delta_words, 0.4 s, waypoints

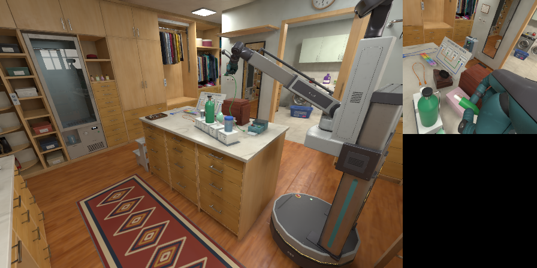R 190 86 1344, -37 92 13, 34 0 94, 0, tips 19 36 103, 19 60 104, 7 32 70, -8 29 63, -17 31 56. Base. Camera 1475, -1 39 92, 100 3 0

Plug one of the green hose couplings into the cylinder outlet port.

R near 2 tipaway 0 open 1t501510494i502489494m500500500r500500499l501500500 B450558443
